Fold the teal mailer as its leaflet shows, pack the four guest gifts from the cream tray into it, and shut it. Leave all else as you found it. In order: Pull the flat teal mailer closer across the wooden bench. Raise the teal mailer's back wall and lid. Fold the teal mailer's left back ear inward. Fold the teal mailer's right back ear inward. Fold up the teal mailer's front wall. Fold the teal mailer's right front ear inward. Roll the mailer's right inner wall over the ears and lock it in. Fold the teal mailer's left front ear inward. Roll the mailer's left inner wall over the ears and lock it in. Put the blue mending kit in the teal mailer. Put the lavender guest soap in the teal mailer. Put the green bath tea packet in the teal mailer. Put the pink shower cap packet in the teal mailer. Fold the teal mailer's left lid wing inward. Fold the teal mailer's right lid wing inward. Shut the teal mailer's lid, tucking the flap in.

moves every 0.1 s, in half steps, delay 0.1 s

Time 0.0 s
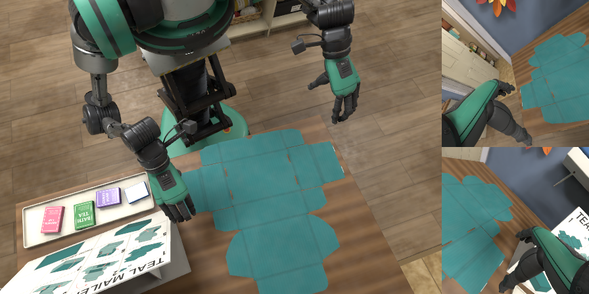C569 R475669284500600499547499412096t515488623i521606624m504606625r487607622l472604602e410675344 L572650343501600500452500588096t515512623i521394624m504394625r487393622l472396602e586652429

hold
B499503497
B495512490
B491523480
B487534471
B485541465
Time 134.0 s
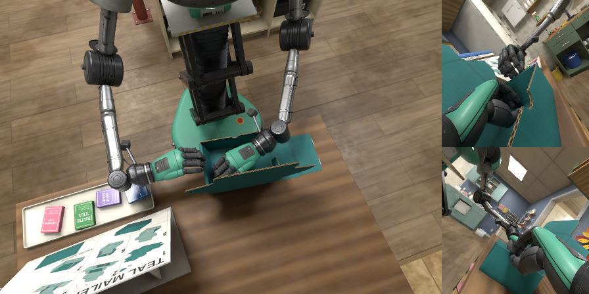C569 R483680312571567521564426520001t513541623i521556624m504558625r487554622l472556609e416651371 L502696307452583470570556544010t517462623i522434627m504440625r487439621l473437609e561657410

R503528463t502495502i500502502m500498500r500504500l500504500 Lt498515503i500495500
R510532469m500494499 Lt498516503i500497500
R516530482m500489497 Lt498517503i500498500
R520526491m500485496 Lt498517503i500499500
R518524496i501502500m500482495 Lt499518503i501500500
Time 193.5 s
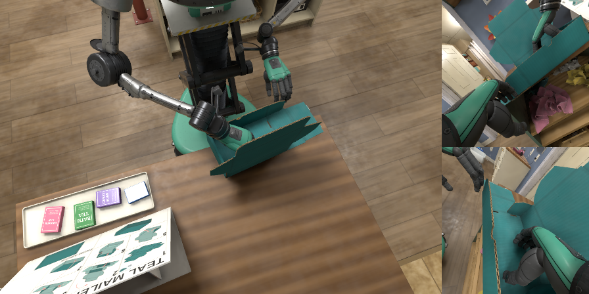C569 R516696329502600500598498481064t515506624i521585626m504585625r487586622l472588609e419654374 L550699378515586452475551583060t515491624i521416625m503416625r487415621l473413609e595638476

L501500497
Rt500504501
hold
hold
Rt500507500i499497500m500498500 L506496480504496500500
Rt500511500i499495500m500497500 L515490451512492503500
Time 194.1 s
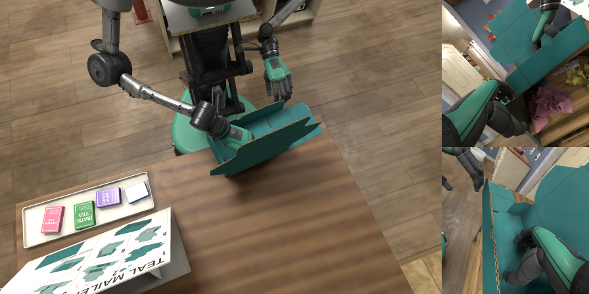C569 R516696329501600500598499481064t515506624i521585626m504585625r487586622l472588609e420654373 L550699378515587452475550583060t515491624i521416625m503416625r487415621l473413609e595638476

L513480430516486506500e485538463
L501472422519480507500t500499500i500501500m501500500r500501500e466558452
Rt500509500i500497500m500499500 L481466432519468517500m501500500l500501500e438576448
Rt500507500i500499500 L465462444523454535500l500500499e410584445
Rt500506500 L458466458522450547500t500499500m500501500r500501500l500501500e405576448
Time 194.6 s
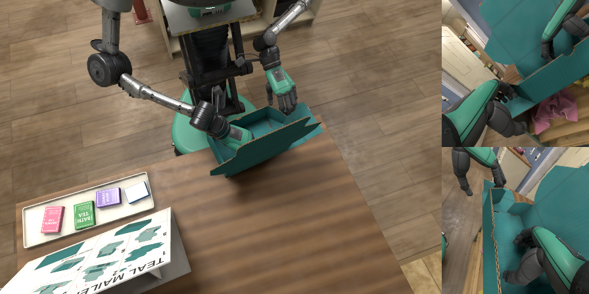C569 R516696329501600500598499481062t515507624i521584626m504584625r487586622l472588609e420654373 L550693363513594468454534582058t515490624i521418625m504416625r487416621l473414609e588649467

Rt500505500 L464470466517456545500i501500500
Rt500504500i501500500m500500501 L475480474512474530500r500503500l500503500
L486488480506496513500t501492500i500505500m500502500r500506500l500506500
Ri500501500m500501500 L491496486501514502500t501482498i500510499m500504499
Rt500504501 L497498488498522496500t502470494i500516498m500508499r500505500l500504500
